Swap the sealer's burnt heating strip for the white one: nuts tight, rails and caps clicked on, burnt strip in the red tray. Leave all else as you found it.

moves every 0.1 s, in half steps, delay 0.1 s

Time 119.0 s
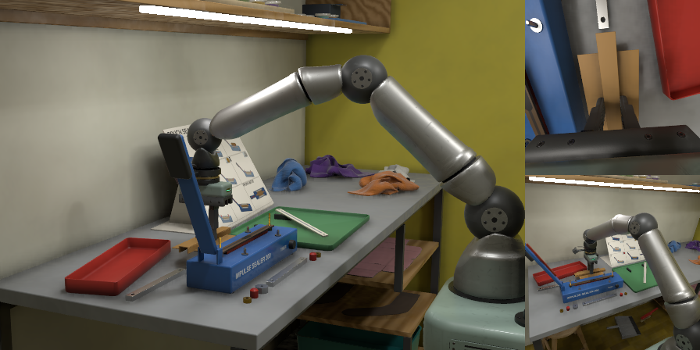C508 R469598632501600500409501542023e552506617

R500526500
R501516499500500500510
hold
hold
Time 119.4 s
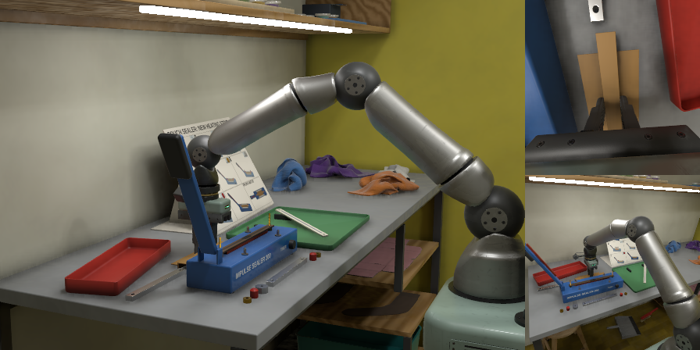C508 R469605632500600500409500542033e550508618

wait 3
R500494500
R500488500
R500482500
R501476499
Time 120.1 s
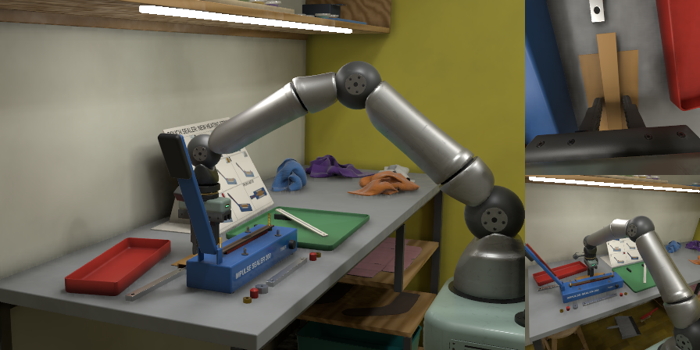C508 R469604632500600500409500542033e550508618

R510460492
R523448483
R542442468
R557444455
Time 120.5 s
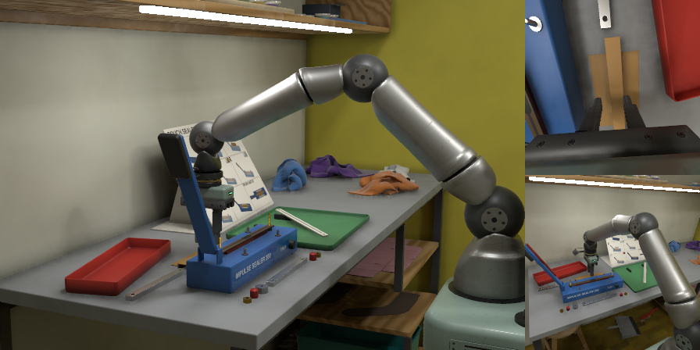C508 R472595630500600500409500542033e555503616

R565450449
R568458448
R561470453
R550482459
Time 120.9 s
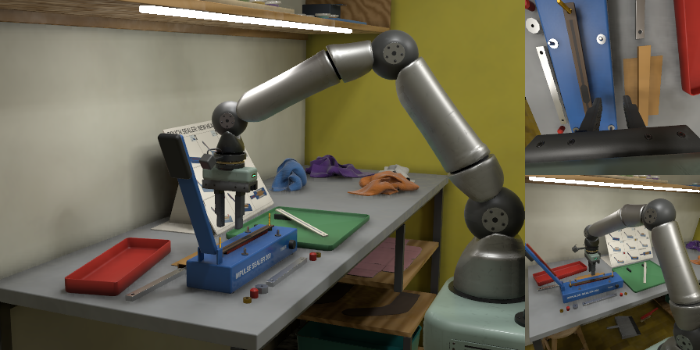C508 R485584619500600500409500542033e569491610

R530494476
R514500491
hold
hold
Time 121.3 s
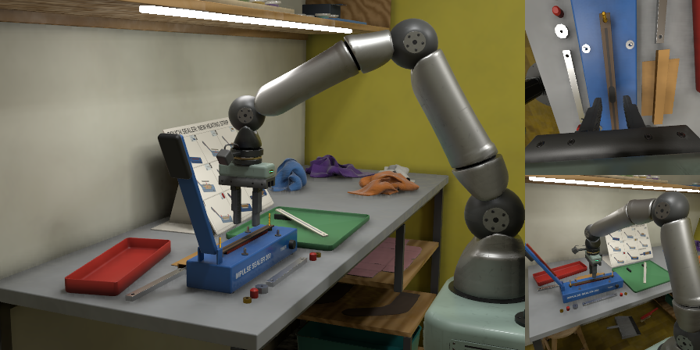C508 R493582614500600500409500542033e576487607

hold
hold
R500516500
R500532500
R500534500
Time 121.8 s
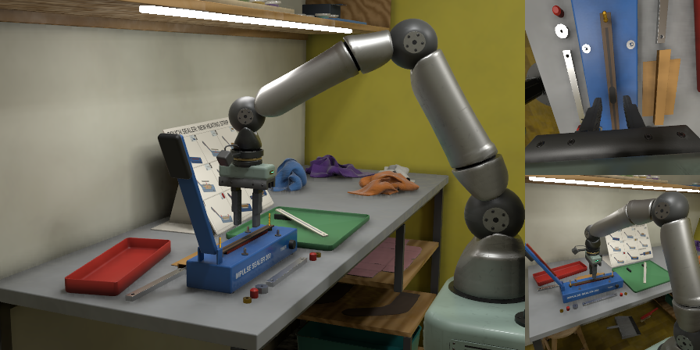C508 R493583614500600500409500542033e575487607

R500526500e490506493
R500516500
R500508500
R499504501
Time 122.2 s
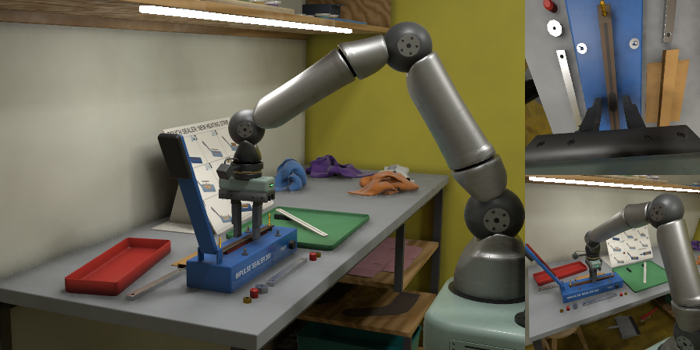C508 R493589613500600500409501541033e573488607

R500502500
hold
R500500500500500500467
hold
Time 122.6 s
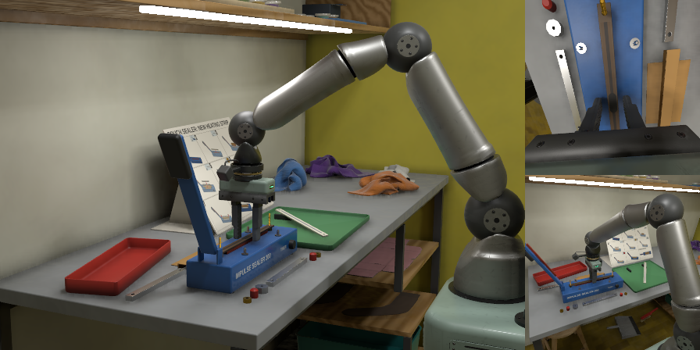C508 R493590614500600500409500542033e573488607

hold
hold
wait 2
R500494500
R500486500
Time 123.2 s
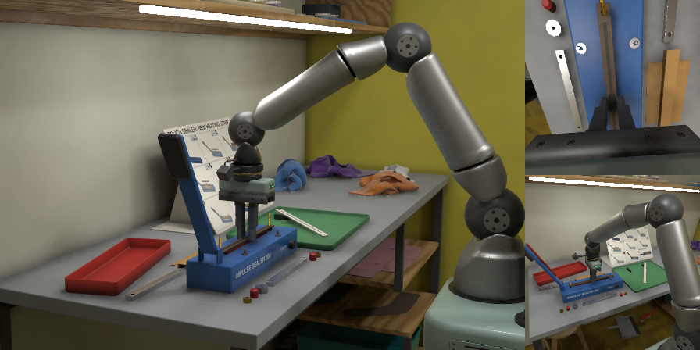C508 R493590614500600500409501542015e573489607

R500480500
R500474500
R500464500
R494456500
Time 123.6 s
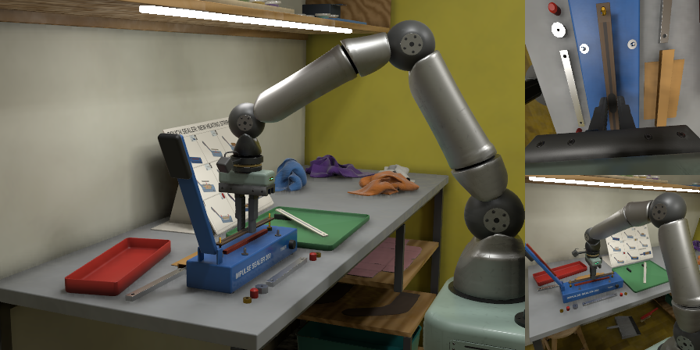C508 R493585614500600500409500542015e574488606

R464470498501496501500
R432490495503492506500
R410508492503490506500
R405518492502490507500
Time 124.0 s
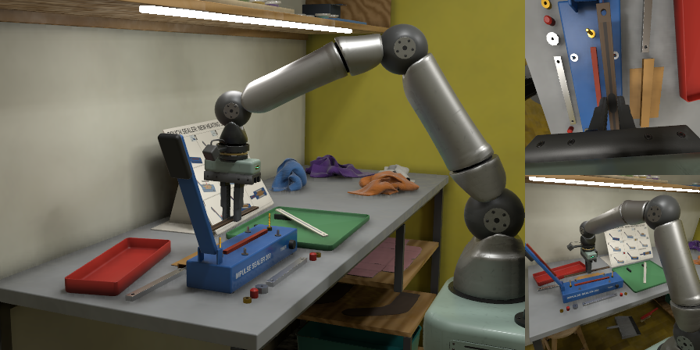C508 R482580613498600501407498538015e571489606

R399526492502490507500
R402526492502490507500
R402528492502490507500
R402528492502490507500
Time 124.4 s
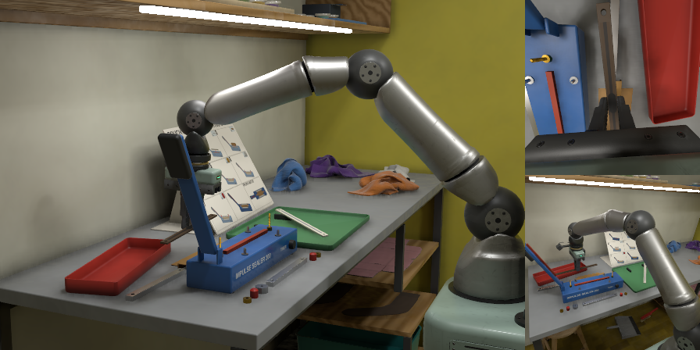C508 R461585611494600502405494530015e554502607

R401530494502490507500
R402530492502492507500
R413528492502490507500
R430524494502490507500
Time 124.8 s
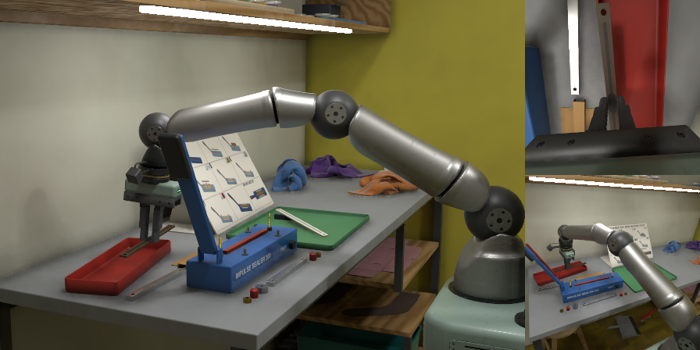C508 R439591610490599503403490523015e537522606

R459514498500494506500
R482508500
hold
R497500500
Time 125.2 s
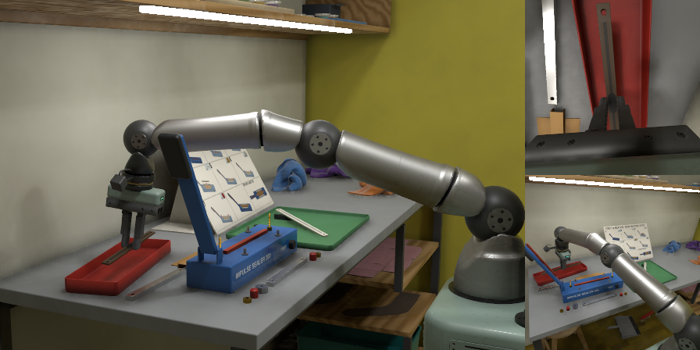C508 R431594609487599503403487520015e530537605

hold
hold
R499522499
R499544499500502500500
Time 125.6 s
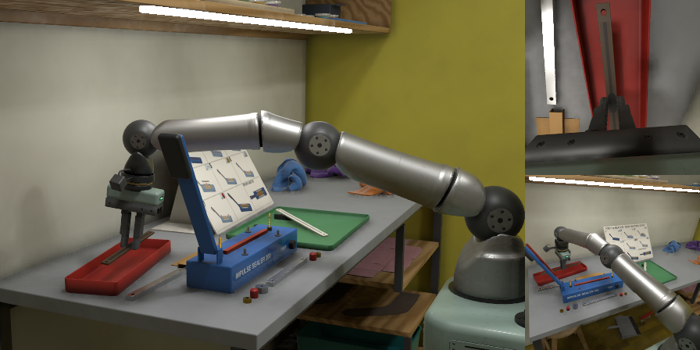C508 R431594609487599503403486520015e530538605

R499546499
R500534500
R500522500
R500512500500500500510
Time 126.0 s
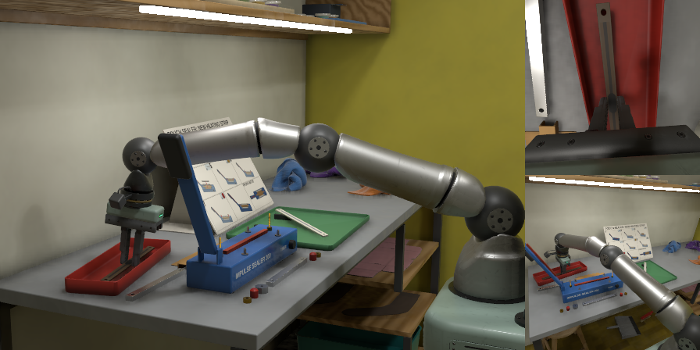C508 R431603609487599503403487520015e529539605

R500504500501500501509
hold
hold
hold
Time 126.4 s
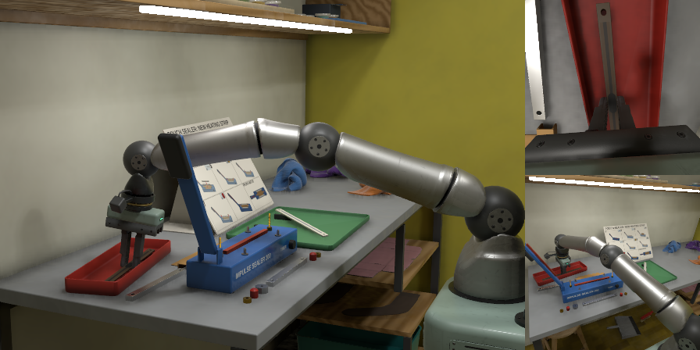C508 R431604609486599503403486520018e529539605

hold
hold
hold
R500490500
R500478500
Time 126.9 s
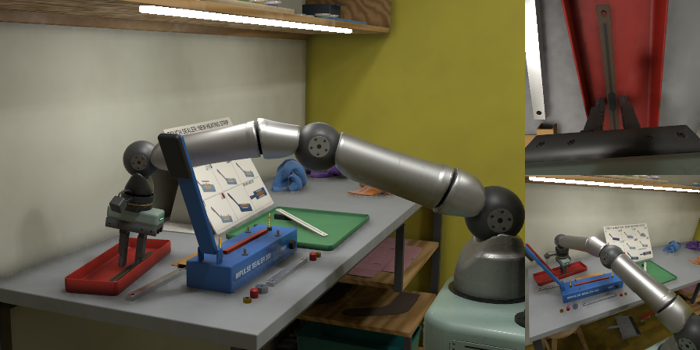C508 R431604609487599503403486520024e529539605

R500466500
R503460503499502499509
R518466516499516499500
R534480531499530499500
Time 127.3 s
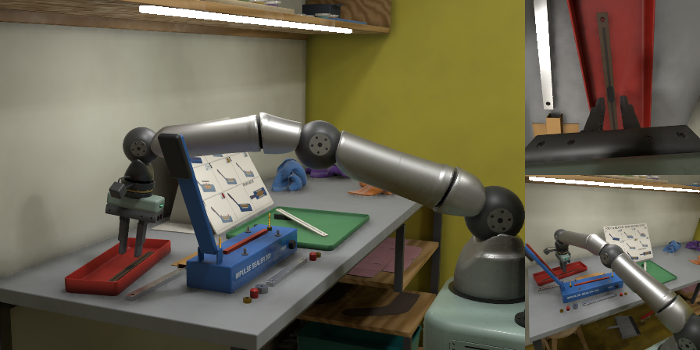C508 R432597609487599503404487523033e530538605

R546486542499536499500
R553492545499538499500
R556494548499538499500
R555496550497536497500
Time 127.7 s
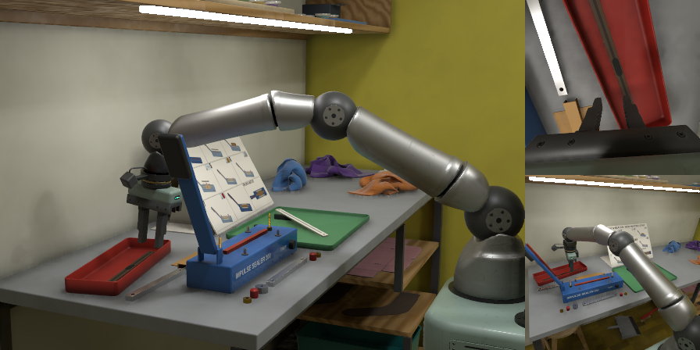C508 R442594619489599506414487549033e537523608

R555498547497536497500
R558498550499536499500
R556496548499536499500
R555498550497536500500
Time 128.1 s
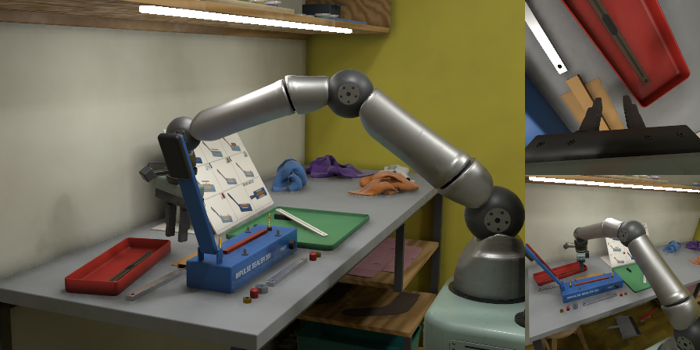C508 R455593630491599507431489571033e545512612

R555500550497536500500
R555498550499536499500
R555500547497538497500
R555500547497538500500
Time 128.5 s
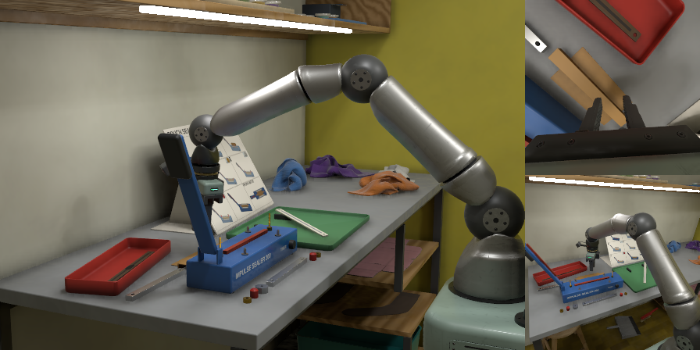C508 R467593641493600507454491588033e553504614

R555500550497536500500
R555500550497536500500
R555502547499536499500
R556500548499536499500
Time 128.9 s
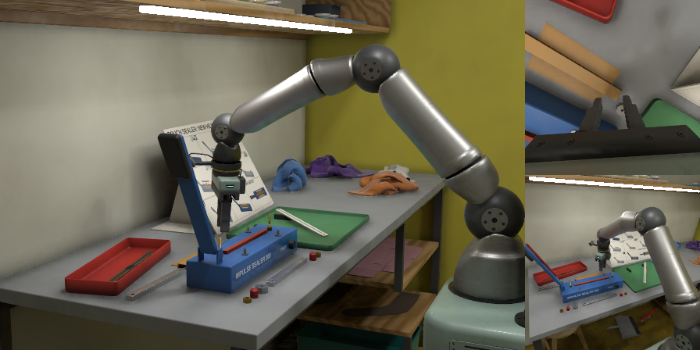C508 R480593651495600506481493598033e559499616

R556500548497536500500e521484503
R556500548497536500500
R555500547499536501500
R555502550499538501500
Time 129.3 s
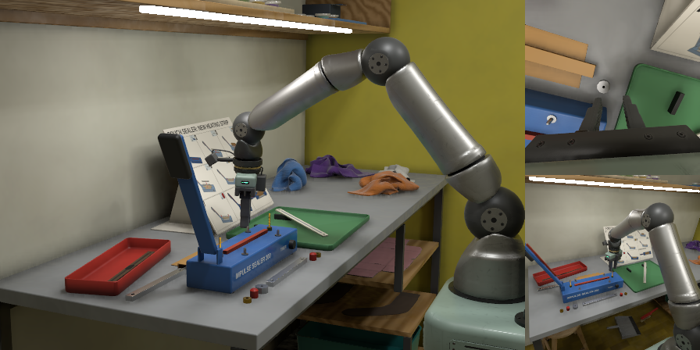C508 R492593662496600506509494599033e564496617

R555502550497538500500
R553502548497536500500
R553502548499536501500
R553502548499536501500
